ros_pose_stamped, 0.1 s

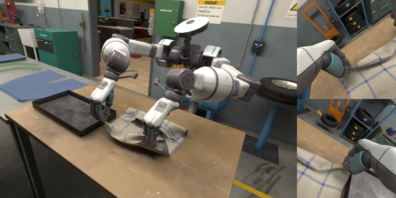R 1012 -26 96, -1 0 -100, 100 -7 -1, 0, tips 21 53 153, 30 67 154, 6 64 154. L 1007 220 87, 0 -2 -100, -100 7 0, 0, tips 21 -45 154, 30 -64 155, 6 -63 155. Base. Camera 1481 464 515, -78 -45 -43, -53 85 7
right_pose: {position: {x: 1.0118, y: -0.0258, z: 0.0956}, orientation: {x: -0.730, y: -0.683, z: 0.004, w: 0.004}}
right_gripper: {position: 0.0000}
right_thumb: {thumb_x: 0.0214, thumb_y: 0.0533, thumb_z: 0.1529}
right_index: {index_x: 0.0302, index_y: 0.0666, index_z: 0.1542}
right_middle: {middle_x: 0.0062, middle_y: 0.0636, middle_z: 0.1544}
left_pose: {position: {x: 1.0073, y: 0.2203, z: 0.0870}, orientation: {x: 0.684, y: -0.730, z: 0.006, w: 0.007}}
left_gripper: {position: 0.0000}
left_thumb: {thumb_x: 0.0212, thumb_y: -0.0452, thumb_z: 0.1537}
left_index: {index_x: 0.0301, index_y: -0.0642, index_z: 0.1553}
left_middle: {middle_x: 0.0062, middle_y: -0.0633, middle_z: 0.1553}
base: {forward: 0.0000, left: 0.0000, turn_left: 0.000}

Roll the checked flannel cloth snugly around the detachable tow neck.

right_pose: {position: {x: 0.9835, y: -0.0247, z: 0.1317}, orientation: {x: -0.730, y: -0.684, z: 0.007, w: 0.002}}
right_thumb: {thumb_x: 0.0225, thumb_y: 0.0618, thumb_z: 0.1500}
right_index: {index_x: 0.0298, index_y: 0.0613, index_z: 0.1523}
right_middle: {middle_x: 0.0060, middle_y: 0.0612, middle_z: 0.1534}
left_pose: {position: {x: 0.9824, y: 0.2213, z: 0.1147}, orientation: {x: 0.685, y: -0.728, z: 0.006, w: 0.008}}
left_thumb: {thumb_x: 0.0221, thumb_y: -0.0577, thumb_z: 0.1501}
left_index: {index_x: 0.0293, index_y: -0.0542, index_z: 0.1517}
left_middle: {middle_x: 0.0065, middle_y: -0.0589, middle_z: 0.1532}
base: {forward: -0.0001, left: 0.0000, turn_left: 0.000}
